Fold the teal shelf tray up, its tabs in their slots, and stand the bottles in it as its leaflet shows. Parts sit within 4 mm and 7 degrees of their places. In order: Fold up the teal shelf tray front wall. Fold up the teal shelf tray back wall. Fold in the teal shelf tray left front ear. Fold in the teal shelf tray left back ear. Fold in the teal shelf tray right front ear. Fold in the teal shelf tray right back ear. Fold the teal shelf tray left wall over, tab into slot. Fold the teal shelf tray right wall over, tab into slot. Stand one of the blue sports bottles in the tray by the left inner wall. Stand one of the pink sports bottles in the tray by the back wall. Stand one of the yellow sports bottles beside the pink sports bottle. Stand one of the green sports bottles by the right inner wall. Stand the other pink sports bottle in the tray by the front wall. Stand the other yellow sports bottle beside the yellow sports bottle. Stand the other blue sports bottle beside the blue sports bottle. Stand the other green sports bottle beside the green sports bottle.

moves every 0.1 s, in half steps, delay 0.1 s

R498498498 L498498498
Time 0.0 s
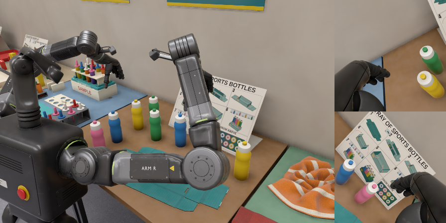C528 R518593441500600500545500589096t515488623i521606624m504606625r487607622l472604602e519600366 L436605521500600500455500411096t515512623i521394624m504394625r487393622l472396602e350579515

R495490497 L495490497e505510505
R495474495e504490509 L495474497502500500500e516514507
R493454495502500498500e509482523 L495454497e524512506
R495448497e510478529 L495446497e527506503
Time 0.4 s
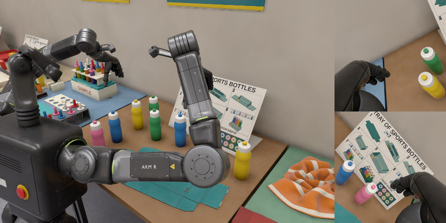C528 R517590440500600500545500589096t515488623i521606624m504606625r487607622l472604602e519599366 L436601521500600501455501411096t515512623i521394624m504394625r487393622l472396602e351581516

R498454498e506474519 L497456496e522500500
R498460498e502472512 L498464498e518494497
R498466500e502476510 L498468500e513494495
R498470500e503480514 L498470502e516498497
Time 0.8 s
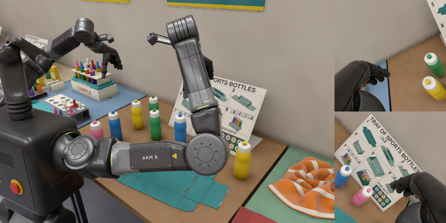C528 R517581440501600501545499589096t515488623i521606624m504606625r487607622l472604602e520593371 L436592520500600501455501411096t515512623i521394624m504394625r487393622l472396602e356580516

R499474504e506484519 L498476502e522508496
R499484504498500500500e502490512 L498488502498500500500e520514496
Re501498506 L498496502e514518499
L498502500
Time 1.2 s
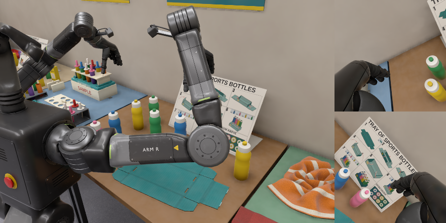C528 R518576441500600500545500589096t515488623i521606624m504606625r487607622l472604602e521590374 L436588521500600500455500411096t515512623i521394624m504394625r487393622l472396602e359581515

hold
hold
hold
B498496498
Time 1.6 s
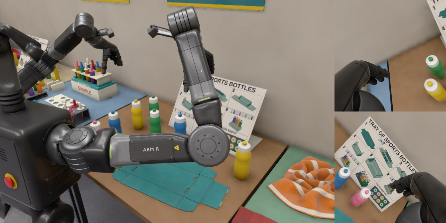C528 R518577441500600500545500589096t515488623i521606624m504606625r487607622l472604602e521590374 L436589521500600500455500411096t515512623i521394624m504394625r487393622l472396602e360583515

R498498498 B493488494
B486477488
B479466482
R504498487 B473456478
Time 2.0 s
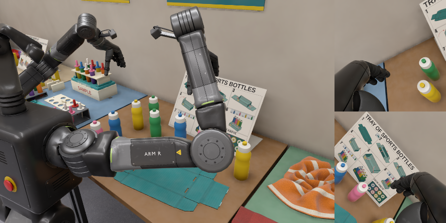C528 R520577436500600499547501588096t515488623i521606624m504606625r487607622l472604602e523590367 L440589517500600499453499412096t515512623i521394624m504394625r487393622l472396602e365583511

B469449475
B467446472
B466445471
B466445472
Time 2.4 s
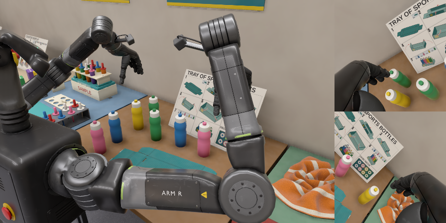C528 R537577399500600500554500584096t515488623i521606624m504606625r487607622l472604602e532590337 L464589487500600500446500416096t515512623i521394624m504394625r487393622l472396602e385583492

B468449474
B472455477
B477463481
B484473486
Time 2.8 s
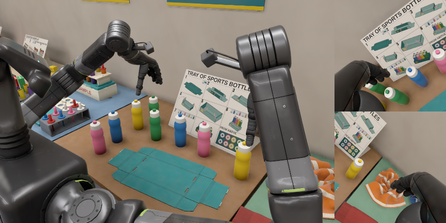C528 R548577370500600500559500580096t515488623i521606624m504606625r487607622l472604602e540590305 L481589463499600500441500420096t515512623i521394624m504394625r487393622l472396602e404583470

B491484491
hold
hold
hold
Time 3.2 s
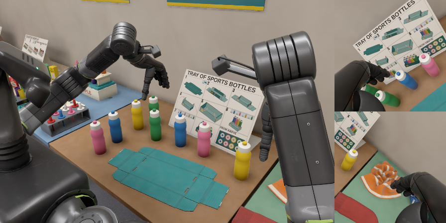C528 R551577358500600500562500579096t515488623i521606624m504606625r487607622l472604602e542590293 L487589453500600500438500421096t515512623i521394624m504394625r487393622l472396602e410583462

hold
hold
hold
hold
